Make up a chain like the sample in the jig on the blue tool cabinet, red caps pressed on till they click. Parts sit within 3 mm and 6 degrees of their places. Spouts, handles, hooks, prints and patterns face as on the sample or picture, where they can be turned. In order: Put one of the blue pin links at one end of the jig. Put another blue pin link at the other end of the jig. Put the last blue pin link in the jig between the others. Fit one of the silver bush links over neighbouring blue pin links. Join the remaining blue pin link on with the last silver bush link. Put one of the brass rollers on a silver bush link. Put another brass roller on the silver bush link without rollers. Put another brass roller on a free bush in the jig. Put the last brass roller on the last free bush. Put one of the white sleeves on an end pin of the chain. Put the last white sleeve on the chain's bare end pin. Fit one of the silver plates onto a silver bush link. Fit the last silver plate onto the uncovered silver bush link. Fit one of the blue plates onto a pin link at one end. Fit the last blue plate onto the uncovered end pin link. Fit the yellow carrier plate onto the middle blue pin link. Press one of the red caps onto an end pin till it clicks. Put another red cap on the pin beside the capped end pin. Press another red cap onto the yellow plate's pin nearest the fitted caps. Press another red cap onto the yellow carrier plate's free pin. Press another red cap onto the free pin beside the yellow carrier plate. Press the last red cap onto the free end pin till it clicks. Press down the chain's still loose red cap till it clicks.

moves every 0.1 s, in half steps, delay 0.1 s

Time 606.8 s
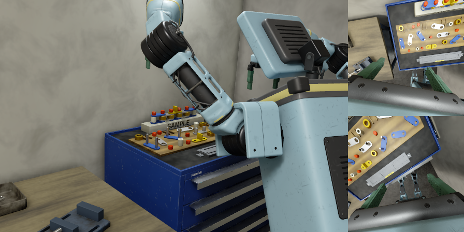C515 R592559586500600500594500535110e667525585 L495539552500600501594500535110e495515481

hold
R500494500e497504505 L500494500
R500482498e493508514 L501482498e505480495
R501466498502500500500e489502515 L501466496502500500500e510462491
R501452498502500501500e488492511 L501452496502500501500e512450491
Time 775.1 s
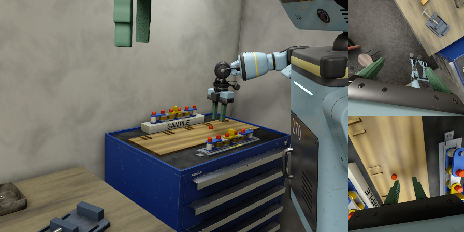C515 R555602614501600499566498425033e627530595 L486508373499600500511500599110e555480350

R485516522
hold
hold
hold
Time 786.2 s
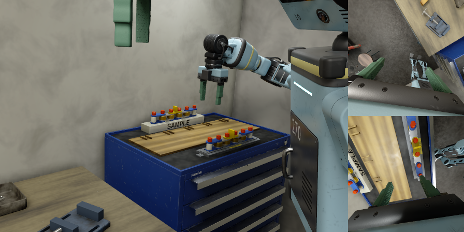C515 R540572569499600499566500425070e608543597 L486508373499600500511500599110e555480350

hold
hold
L500500500
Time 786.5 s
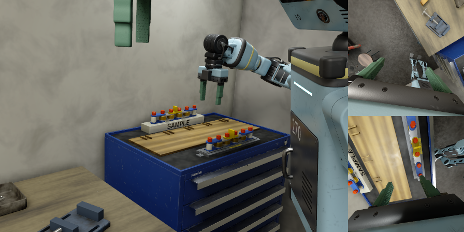C515 R540572569499600499566500425070e608543597 L486508373499600500511500599110e555480350

done
